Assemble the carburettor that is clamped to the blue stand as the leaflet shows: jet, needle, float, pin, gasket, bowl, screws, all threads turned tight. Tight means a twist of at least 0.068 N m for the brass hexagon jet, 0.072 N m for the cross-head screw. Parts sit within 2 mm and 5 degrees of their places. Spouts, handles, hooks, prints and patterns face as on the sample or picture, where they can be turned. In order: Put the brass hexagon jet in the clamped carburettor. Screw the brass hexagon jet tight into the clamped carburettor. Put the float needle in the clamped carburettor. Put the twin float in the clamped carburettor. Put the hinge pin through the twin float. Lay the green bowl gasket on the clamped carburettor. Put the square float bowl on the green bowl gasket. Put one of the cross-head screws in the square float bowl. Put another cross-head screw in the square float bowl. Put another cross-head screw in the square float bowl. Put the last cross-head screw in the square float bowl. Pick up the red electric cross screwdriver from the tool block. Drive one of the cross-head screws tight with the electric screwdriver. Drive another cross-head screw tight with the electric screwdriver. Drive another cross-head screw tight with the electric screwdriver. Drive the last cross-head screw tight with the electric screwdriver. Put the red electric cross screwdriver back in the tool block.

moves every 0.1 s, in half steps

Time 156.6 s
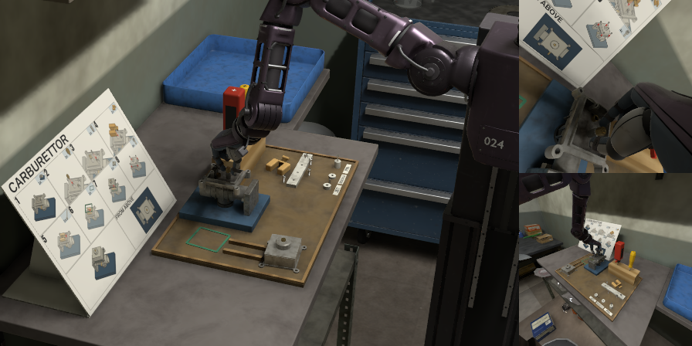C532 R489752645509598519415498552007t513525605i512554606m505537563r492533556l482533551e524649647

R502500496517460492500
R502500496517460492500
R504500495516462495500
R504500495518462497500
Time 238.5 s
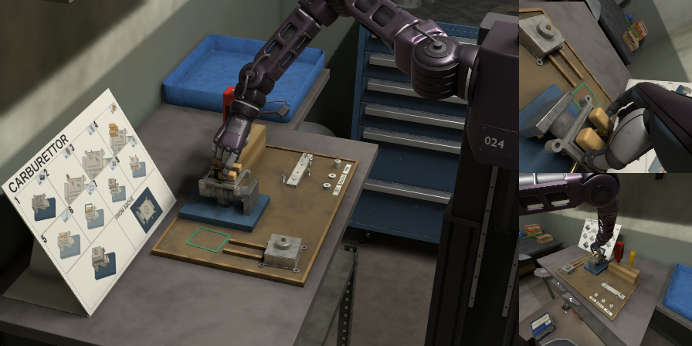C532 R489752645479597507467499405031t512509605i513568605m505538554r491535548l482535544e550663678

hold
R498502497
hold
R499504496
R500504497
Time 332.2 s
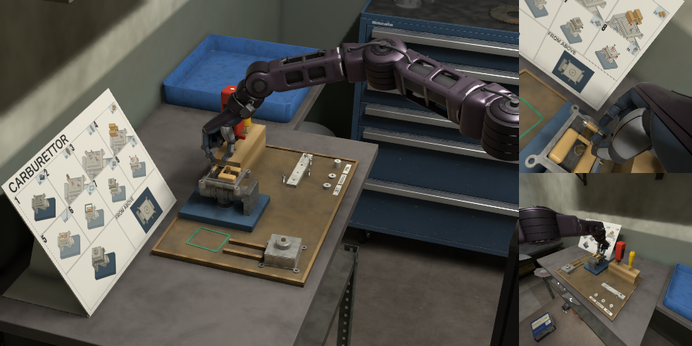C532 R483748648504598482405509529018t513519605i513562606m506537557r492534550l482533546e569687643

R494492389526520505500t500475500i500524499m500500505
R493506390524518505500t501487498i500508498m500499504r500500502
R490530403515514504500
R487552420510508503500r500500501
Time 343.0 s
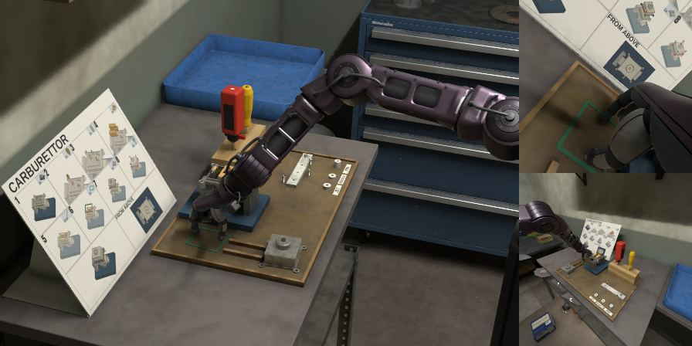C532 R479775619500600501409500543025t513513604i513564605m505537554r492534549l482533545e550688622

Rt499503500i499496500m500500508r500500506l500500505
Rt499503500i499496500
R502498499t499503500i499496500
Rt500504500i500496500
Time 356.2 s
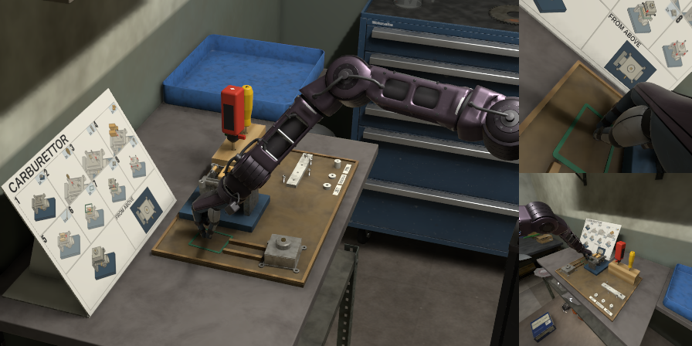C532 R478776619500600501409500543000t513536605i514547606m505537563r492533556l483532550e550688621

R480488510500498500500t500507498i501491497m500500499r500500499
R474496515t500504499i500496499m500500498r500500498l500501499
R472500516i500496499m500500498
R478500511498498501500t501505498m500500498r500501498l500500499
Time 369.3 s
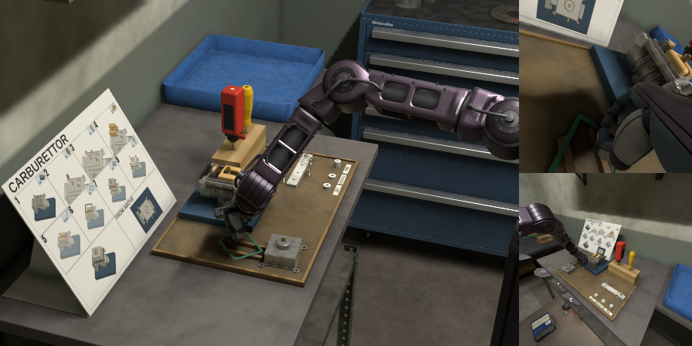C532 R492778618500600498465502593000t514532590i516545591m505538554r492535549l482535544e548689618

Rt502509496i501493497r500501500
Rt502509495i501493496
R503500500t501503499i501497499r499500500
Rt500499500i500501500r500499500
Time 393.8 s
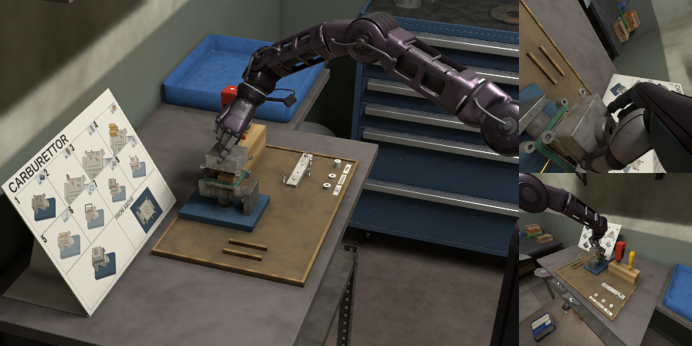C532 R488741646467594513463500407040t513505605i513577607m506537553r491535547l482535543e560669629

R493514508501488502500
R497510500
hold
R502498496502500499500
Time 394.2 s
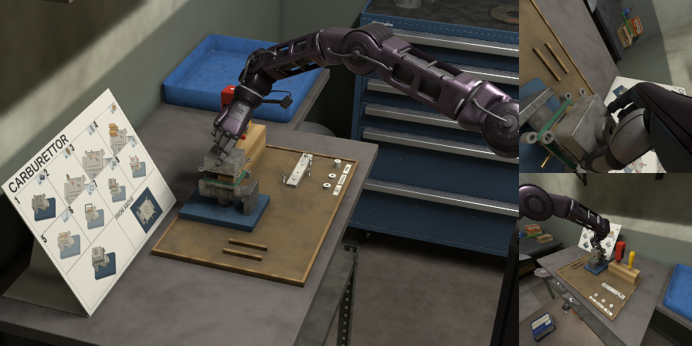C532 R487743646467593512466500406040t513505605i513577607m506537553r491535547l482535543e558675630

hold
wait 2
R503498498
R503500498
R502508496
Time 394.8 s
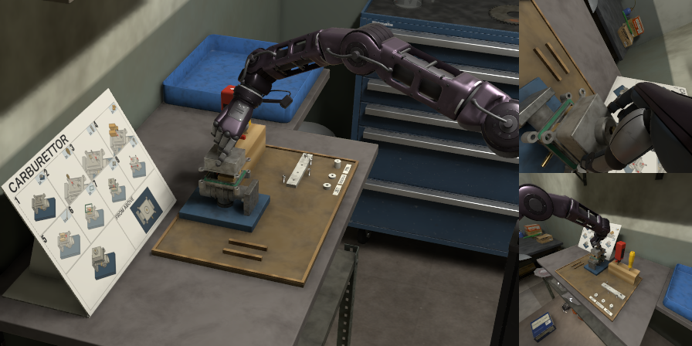C532 R488743647467594513466501406040t513505605i513577607m506537553r491535547l482535543e558675629

R502518496
R502520496500498500500
R503516498
R504512495
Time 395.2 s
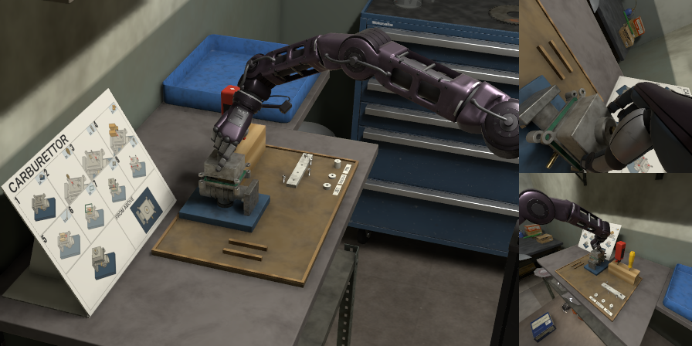C532 R487747647467594512467500406040t513505605i513577607m506537553r491535547l482535543e557678630

R504510495
R504510495
R503508498
hold
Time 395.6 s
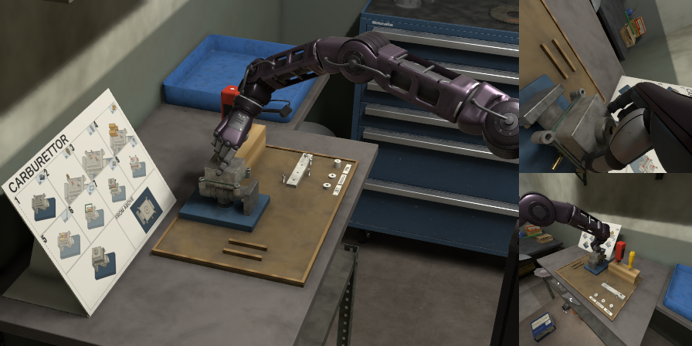C532 R487749646467594512467501406040t513505605i513577607m506537553r491535547l482535543e557679630

R502500496
hold
hold
hold
hold
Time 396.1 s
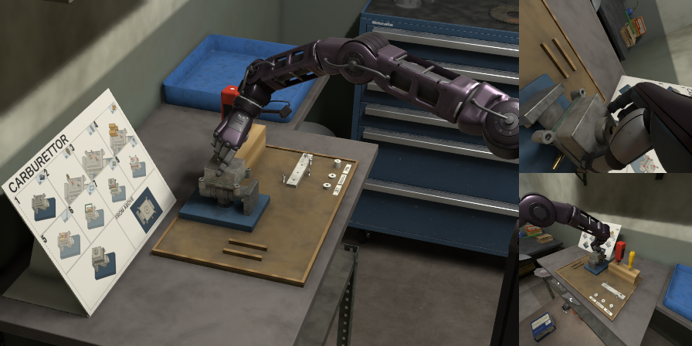C532 R487749647467594512467501406040t513505605i513577607m506537553r491535547l482535543e557680630

R504498495
R505498494
hold
hold
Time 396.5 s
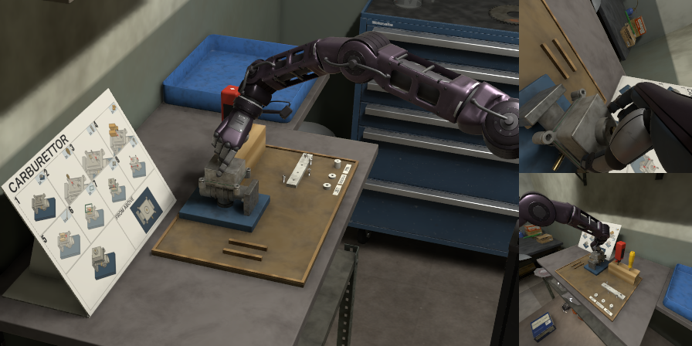C532 R488750646467594512467501406040t513505605i513577607m506537553r491535547l482535543e557679630

hold
hold
R503498498
hold
hold
R502498496t501512500i500490501r500501500
Rt501504500i500497500
Rt500499500i500501500r500499500
Rt500497500i500502500r500499500
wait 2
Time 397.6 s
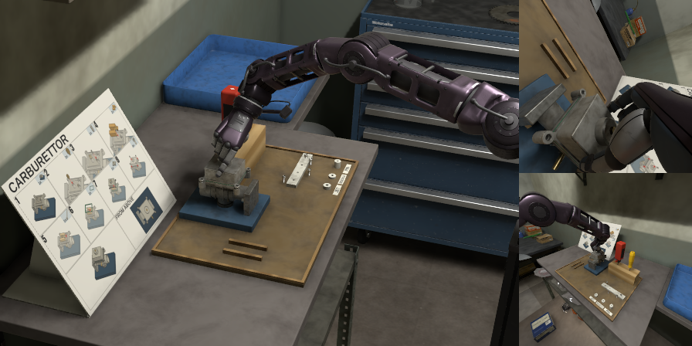C532 R488749646467594512467501406044t513502605i513580607m506537553r492535547l482535543e557680630

hold
hold
R503490498t500492500i500505499m500499503r500500502l500499501
R503480498t500491500i500509498m500499506r500499505l500498504
R503468498i500509497m500499506r500499504l500499503
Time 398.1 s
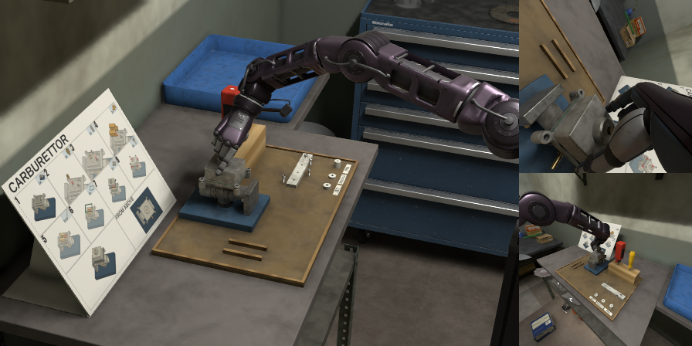C532 R488748647467594512467501406052t513495605i513583606m506536556r492534549l482534544e557678630

R506462498501502502500t500504500i500497500m500500507r500499506l501499506
R513460508501510502500t500513500i500486501
R523460520500518500500i500485501
R538464537500528500500t500510500i500489500
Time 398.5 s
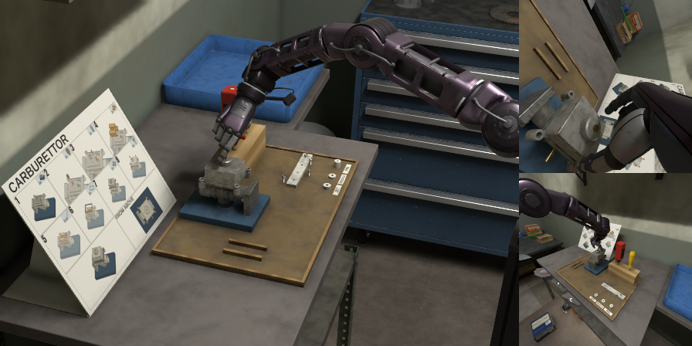C532 R489741649467593515461501408039t513504605i513574606m506536562r492533555l482533550e560671630

R548470547500536500500t500511500i500490500
R554482555501540502500t500512500i500489500
R555492556501542502500t500510500i500489500
R553498558500542500500t500509500i500488500
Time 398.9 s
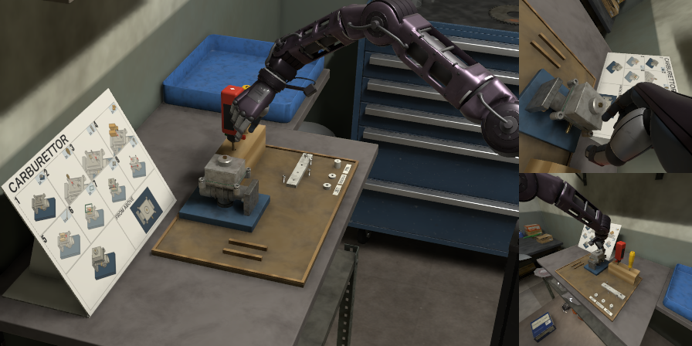C532 R499737659471593523439500421020t513516605i513562606m506536563r492533555l482533550e568661634

R552500556500542500500t500509500i500494500e528476511
R552500556500542500500t500504500i500494500
R555498556503542500500t500505500
R553498558503542500500t500506498i501491498m500500499
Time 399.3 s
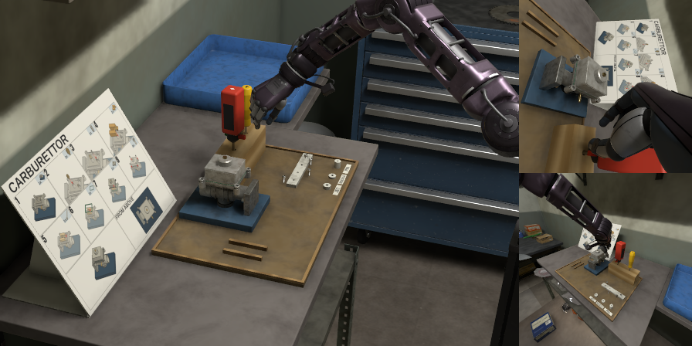C532 R508737670478593529421500438010t513523605i513555606m506536563r492533555l482533550e575656637

R553498558502542499500t500502500i500499500
R552498556500542500500i500501500
R553500558500542500500
R553504558501542502500m500500501
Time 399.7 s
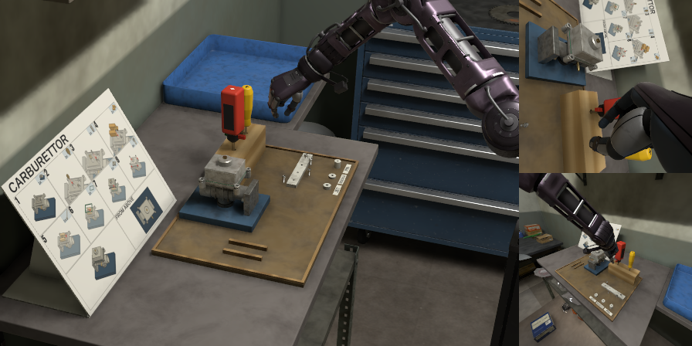C532 R520737683488593535406500466006t513525605i513552605m506536562r492533555l482533550e581654639

R551510554503540500500
R544528549503536500500
R541548544500532500500
R533574538500528500500
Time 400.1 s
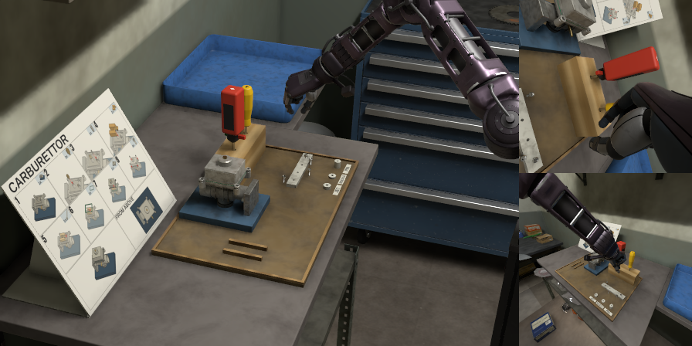C532 R528741693495593537401500488007t513525605i513553605m506536563r492534555l482533550e587657644

R528590531501524502500
R522596523503518500500
R518586517502514499500
R514566509502510499500
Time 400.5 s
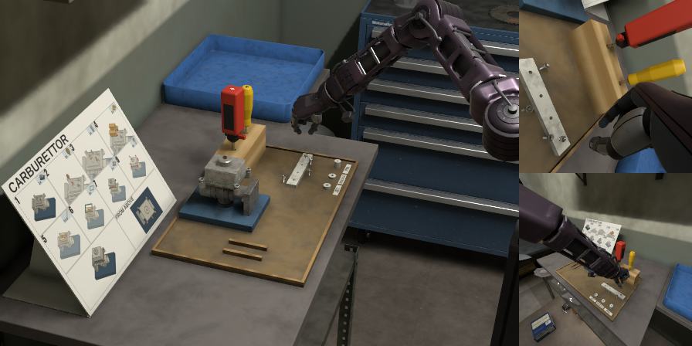C532 R534760700501593537400499504007t513525605i513553605m506536563r492533555l482533550e595673654

R509546506500508500500
R506524501
R503508498
hold
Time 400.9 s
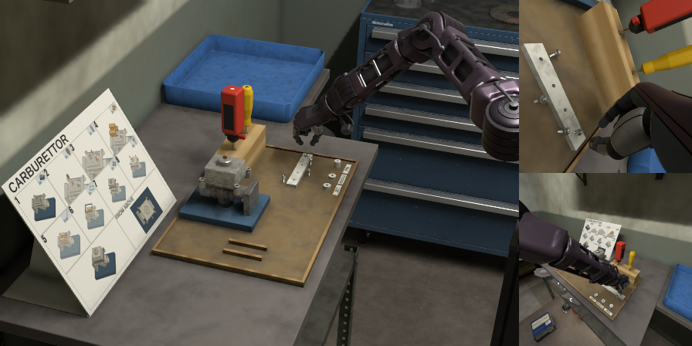C532 R535767701502593537400500507007t513525605i513553605m506536563r492533555l482533550e598680657

hold
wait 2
R500498497
R500496497
hold
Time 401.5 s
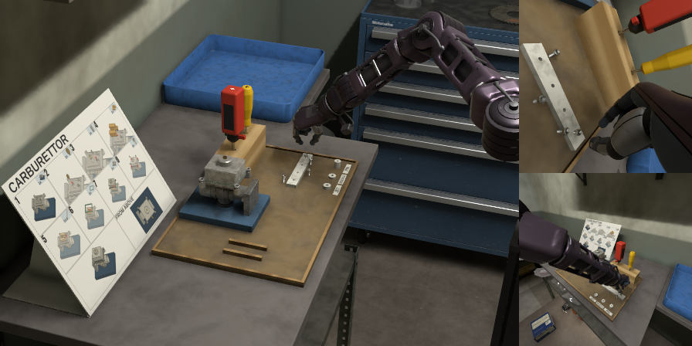C532 R535767701502593537400500507007t513525605i513553605m506536563r492533555l482533550e597679656

hold
hold
R501512494
R502524493502500499500
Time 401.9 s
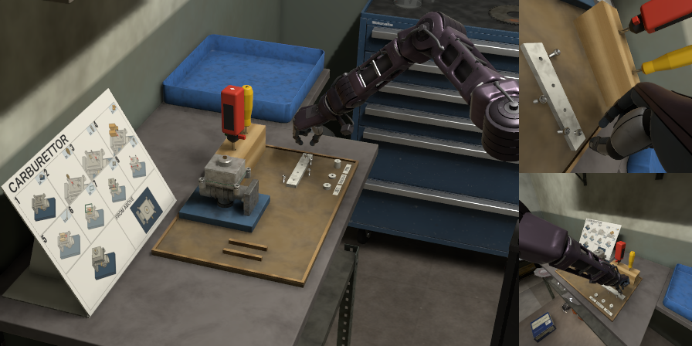C532 R535768701502593537400500507007t513525605i513553605m506536563r492533555l482533550e597680656

R502530493
R504526495
R501520494
R501516494
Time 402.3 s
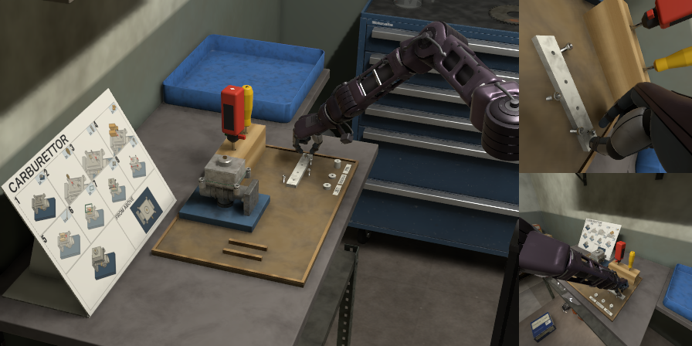C532 R535773700503593538400500507007t513525605i513553605m506536563r492533555l482533550e599686658

R501514494
R502514496
hold
hold
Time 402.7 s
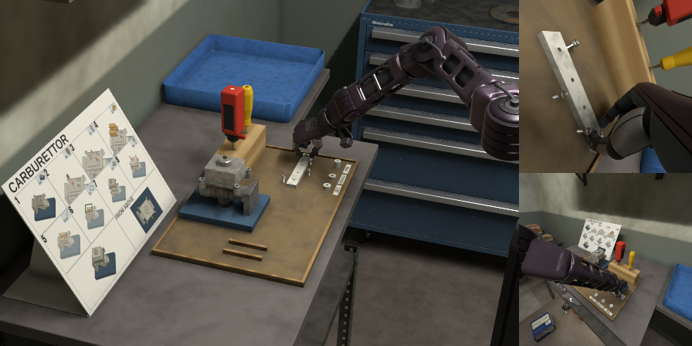C532 R535775700503593538400500507007t513525605i513553605m506536563r492533555l482533550e600689658

hold
Rt500507500i500495500
hold
Rt500507500i501494500
R502500496i500498499
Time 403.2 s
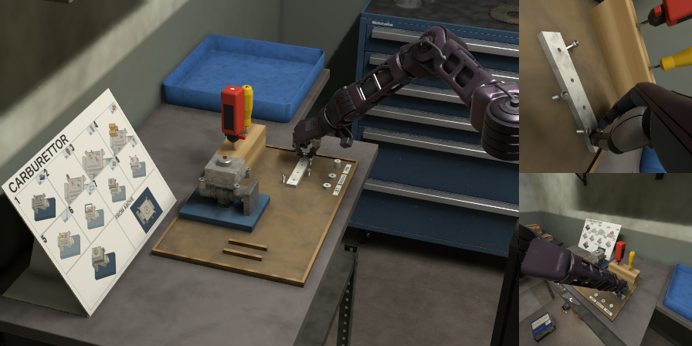C532 R535775700503593538400500507001t513530606i513550606m506536563r492533555l482533550e600689658

Rt500504498i501496498m500500499r500500499
Rt500504498m500500498l500500499
Rm500500497r500501498l500500498
hold
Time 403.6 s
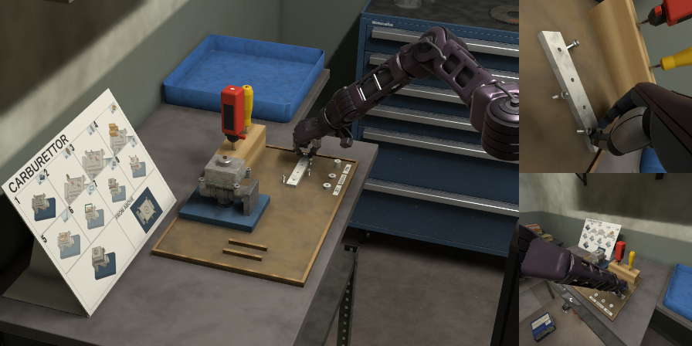C532 R535775700503593538400500507001t513530605i513550605m506537561r492534554l482533548e600689658

hold
R502498496
hold
hold
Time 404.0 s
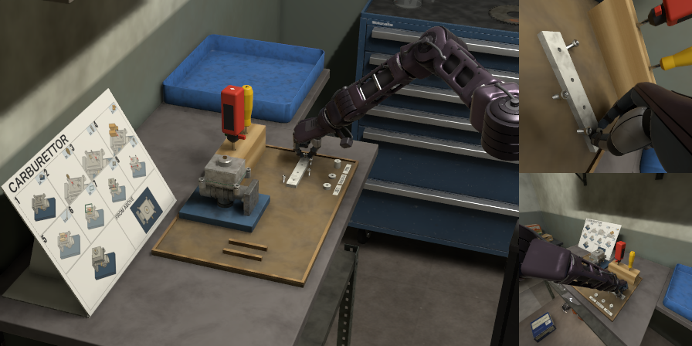C532 R535775700503593538400500507001t513530605i513551605m506537560r492534553l482533548e600689658

hold
hold
R500496497
hold
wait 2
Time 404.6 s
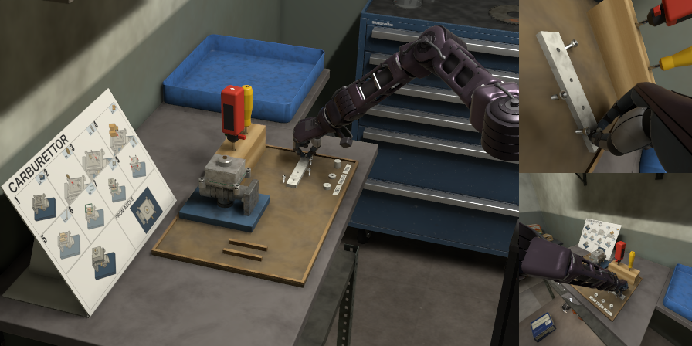C532 R535775701503593538400500507000t513531605i514549605m506537560r492534553l482533548e599689658

R502496496
hold
hold
hold
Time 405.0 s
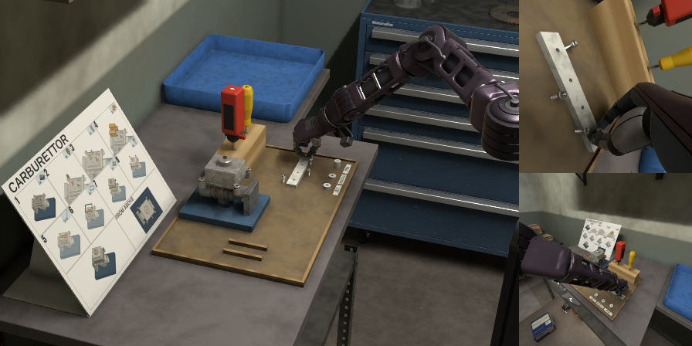C532 R535775701503593538400500507000t513531604i514549605m506537560r492534553l482533548e599688658

R502490496
R501478494
R501464494
R498452491500498500500
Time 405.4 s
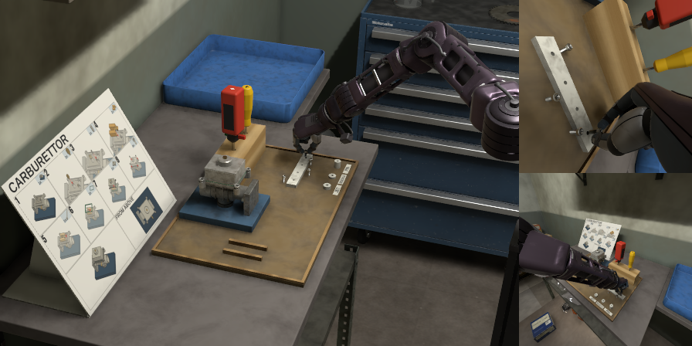C532 R535772700503593538400500507000t513531604i514549605m506537560r492534553l482533548e599685658

R489436486500496500500
R478422477500492500500
R466406468500490500500
R462396463500488500500
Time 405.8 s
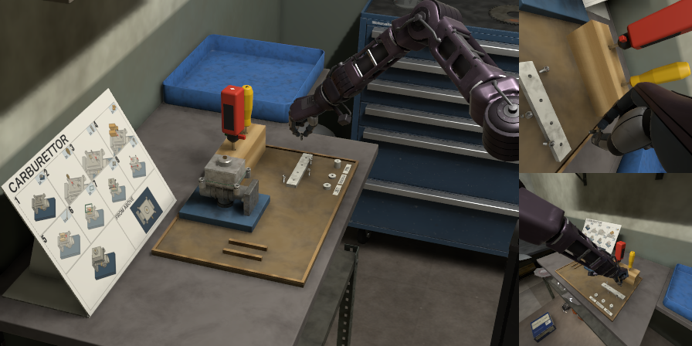C532 R531757697501593538400500503000t513531604i514549605m506537560r492534553l482533548e592669652

R460388460500486500500
R460386460500486500500
R456398458500484500500
R447408452500482500500
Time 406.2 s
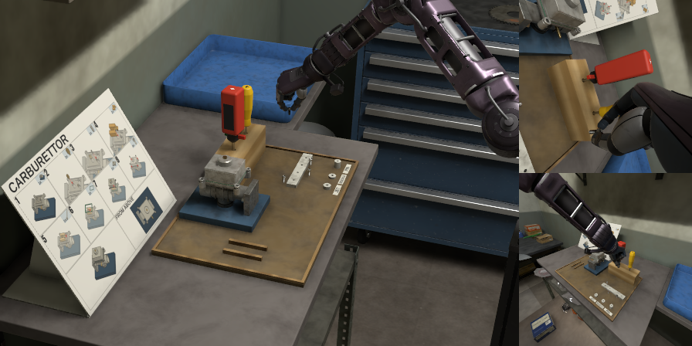C532 R522736690498592538400500493000t513531604i514549605m506537560r492534553l482533548e580652637

R435432444500480500500
R425454436500478500500
R416482431501474502500
R412502426500472503500
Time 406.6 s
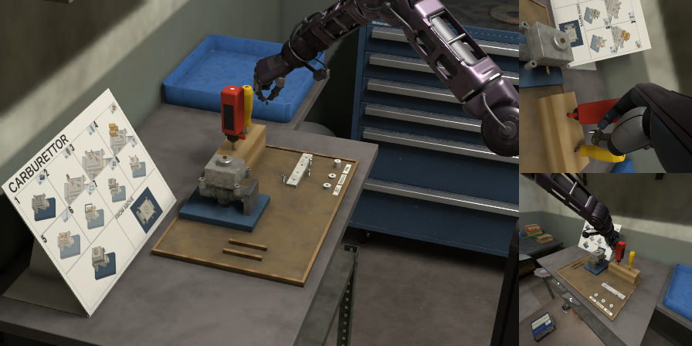C532 R510726680494593537402501481000t513531604i514549605m506537560r492534553l482533548e571649627

R413524428498472501500
R418542431498474501500
R424562435500474500500
R430572440501478502500
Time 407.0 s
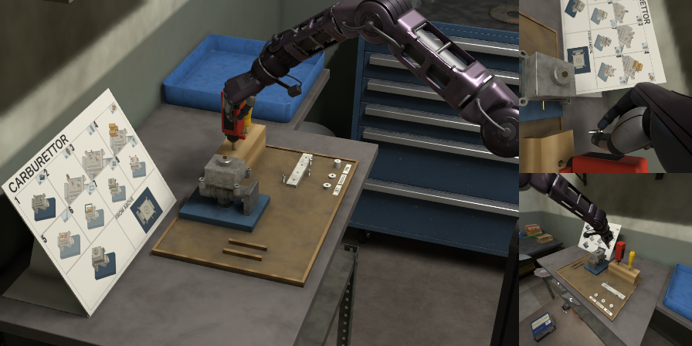C532 R491734666486593535408500462000t513531604i514549605m506537560r492534553l482533548e562658625

R442572449501480502500
R453562458501486502500
R472550473501490502500
R489540486
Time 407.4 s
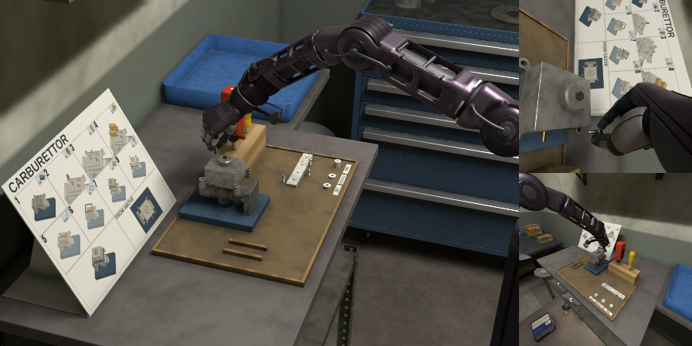C532 R481747658482593534412501452000t513531604i514549605m506537560r492534553l482533548e555670624

R499522496
R503508498t501504499i500497500m500500499r500500499
hold
hold
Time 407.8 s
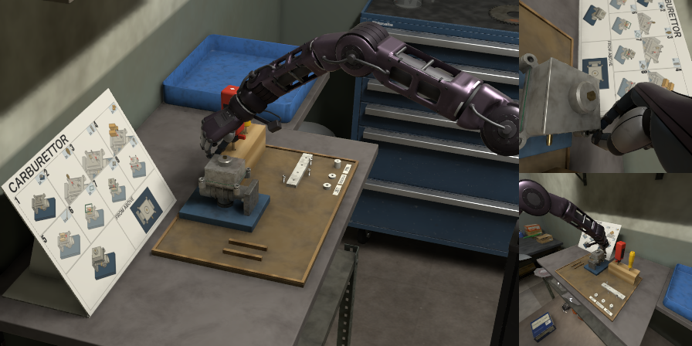C532 R481750658482592534413500451000t513531604i513549606m506537559r492534553l482533548e555673625

hold
hold
hold
R503498498
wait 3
R503500498497500502500
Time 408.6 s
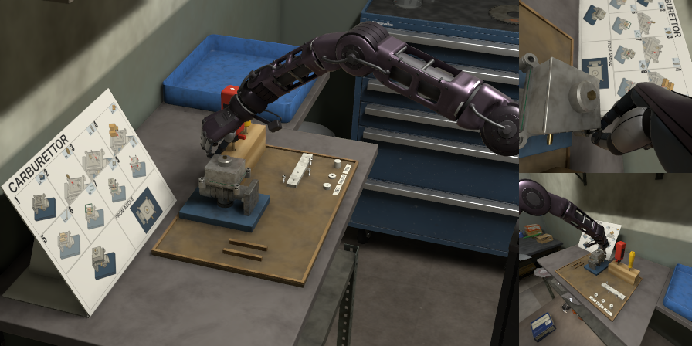C532 R481750658482592534413500451000t513531604i513549606m506537559r492534552l482533548e555673625

R503502498494500505500
R503504498494500505500
R503504498495500504500
R503506498
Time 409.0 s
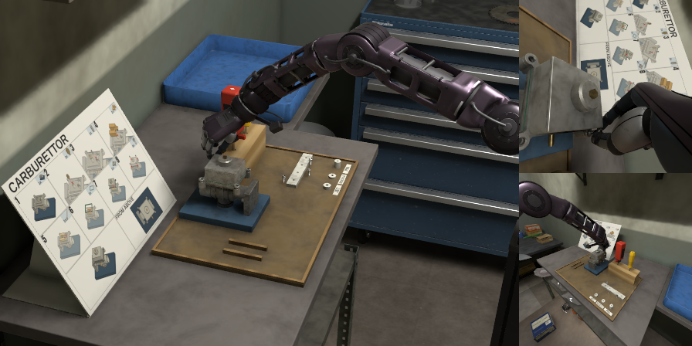C532 R481751658479593530413496451000t513531604i513549606m506537559r492534552l482533548e556674626

R503508498
R502510496
R502510496t500502499i501496498
hold
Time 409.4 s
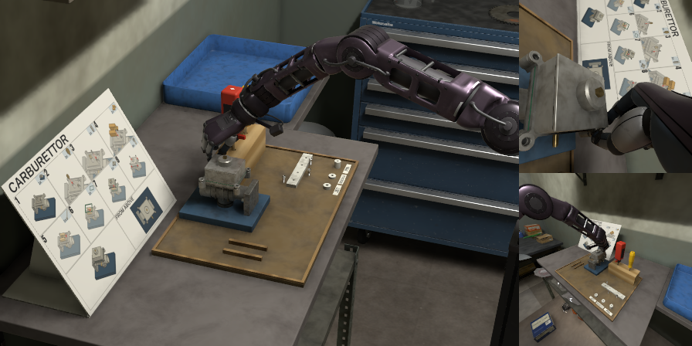C532 R481753658479593529413496451000t513531604i513549606m506537559r492534552l482533548e556675627

hold
hold
hold
Rt500502500i500499500
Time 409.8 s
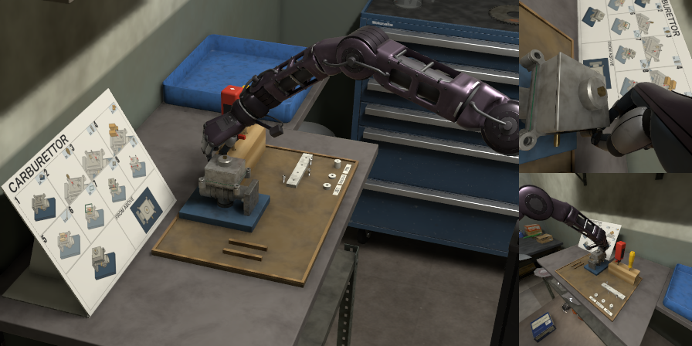C532 R481753658479593530413496451000t513530604i514548605m506537559r492534552l482533548e555676627

Rt500501500i500501500
Rt500498500i500502500
Rt500497500i500503500
hold
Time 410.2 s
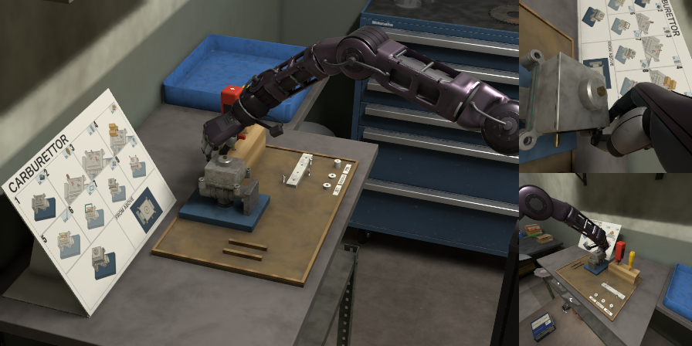C532 R481753658479593530413496451002t513529605i514551605m506537559r492534552l482533548e555676627

Rt500497500i500501500
Rm500500501r500500501l500500501
Rm500500502
hold
Rr500500501
Ri499500500
Ri499501500m500500501r500500501l500500501
hold
R502496496r500500501
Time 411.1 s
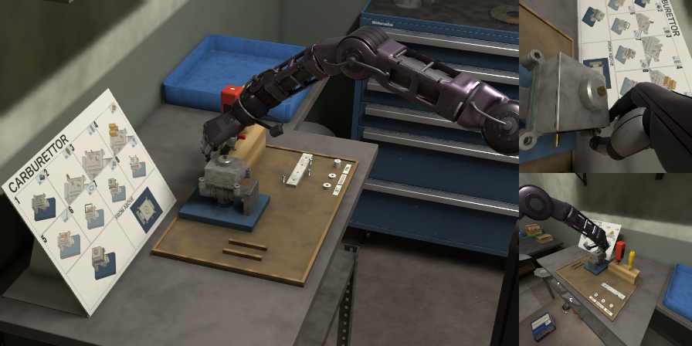C532 R481753658479593530413496451006t513526604i513553605m506536561r492534554l482533549e555676627

R502480496
R504462499500502500500
R518448507500508500500m499500501
R533440518500514500500
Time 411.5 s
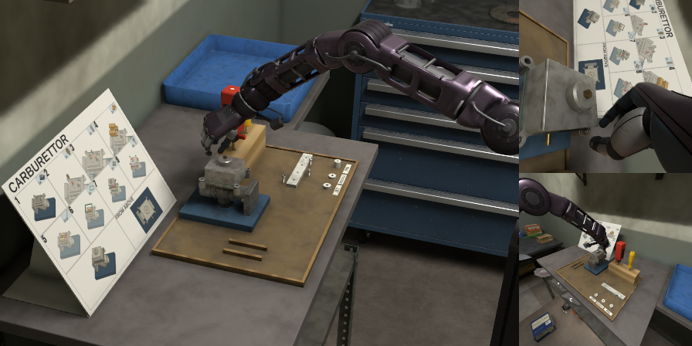C532 R482747659480593530412496453006t513526604i513553605m506536562r492534555l482533550e557671626

R553430530501522502500e532428499
R564422539501530502500e539420496
R575426546501536502500
R580434550500538500500
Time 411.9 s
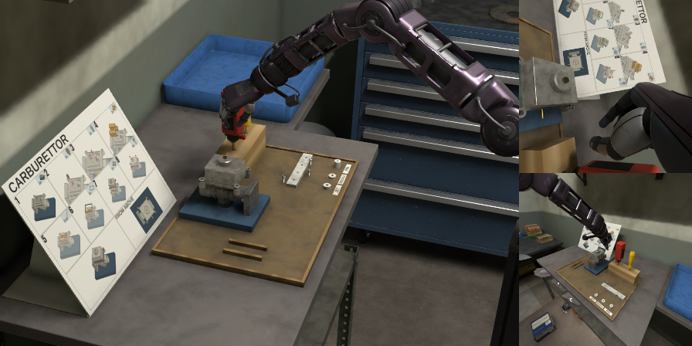C532 R493733666484593534405495470006t513526604i513553605m505536562r492534555l482533550e565655627

R585454554500540500500
R586472555500540500500
R586494555501542502500
R584510555501540502500
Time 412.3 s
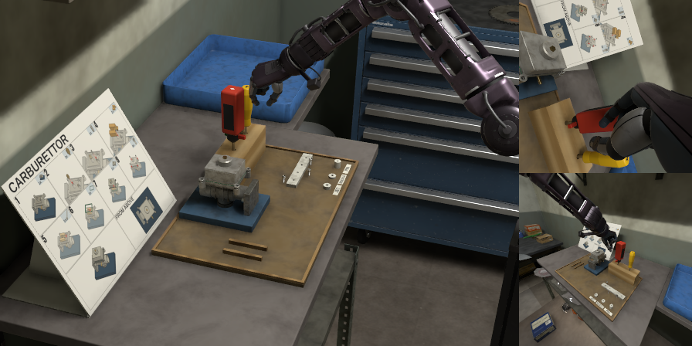C532 R510727677493593537400494496006t513526604i513553605m505536562r492534555l482533550e577646630

R579532548500536500500e600530590
R572552543500532497500e588552587
R562576539502530499500e557566570
R552592533503526500500e528570551
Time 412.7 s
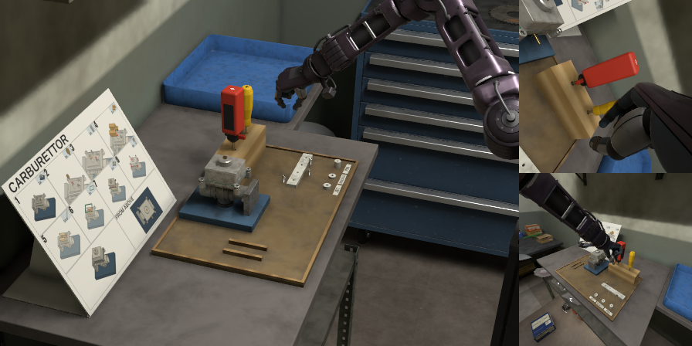C532 R525737687502593537402494519006t513526604i513553605m505536562r492534555l482533550e594654646

R546604528501524502500e520582547
R545610526501522502500e518590544
R545602526500520500500e514586535
R538586521502518499500e506576525
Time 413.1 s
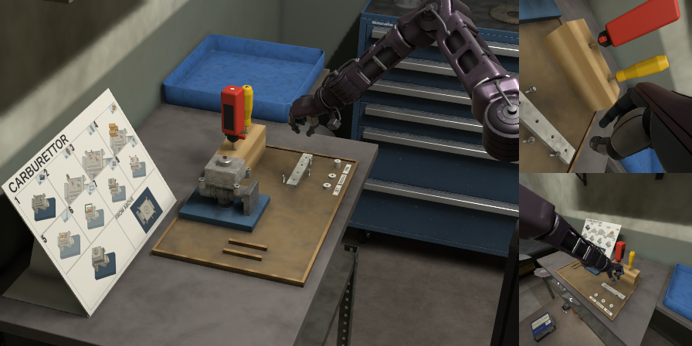C532 R533757693506593537406493534006t513526604i513553605m505536562r492534555l482533550e598670654

R529566516502514499500e505560516
R520546510500510500500e503544510
R512524506e499526506
R506508501e498510501
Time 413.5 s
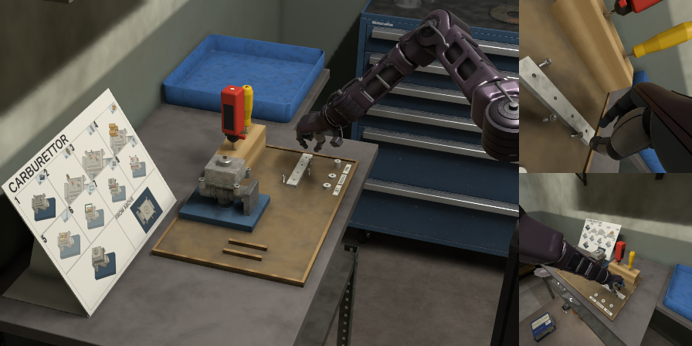C532 R538768696509593536409493540006t513526604i513553605m505536562r492534555l482533550e600679657

Re497502500
hold
hold
hold
R502512496503500500500
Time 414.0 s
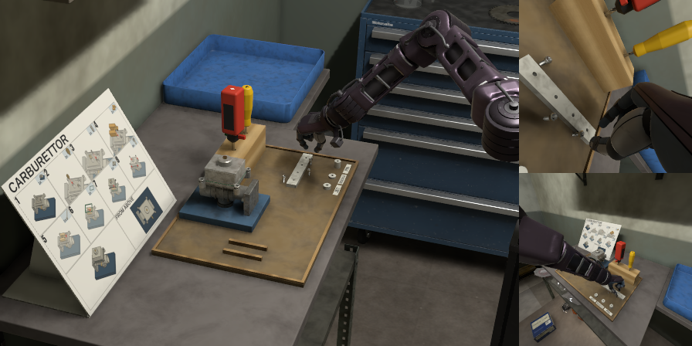C532 R538768696509593536409493540006t513526604i513553605m505536562r492534555l482533550e600680657

R502524496
R502528496
R500522497
R499518496
